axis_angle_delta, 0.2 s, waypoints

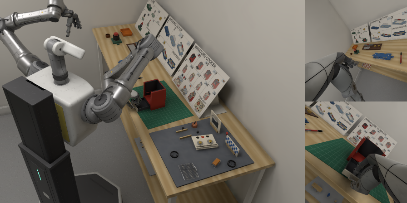R 463 -71 29, 15 -9 -98, 86 -47 18, 12, tips 16 36 134, 25 64 135, 7 64 135, -11 47 60. L 465 381 378, 0 0 -100, -95 -32 0, 104, tips 9 10 133, 25 -112 135, 6 -113 135, -11 -113 131. Base. Camera -575 -926 1148, 64 44 -63, 59 -81 3

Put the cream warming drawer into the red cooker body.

right position: 0.8 -0.5 0.0; gripper: 0.0; thumb: -0.1 1.6 -0.5; index: -0.2 -0.9 -0.3; middle: 0.0 -0.7 -0.4; ring: 0.0 0.0 0.0
left position: 0.0 0.0 0.0
base: 0.0 0.0 0.0
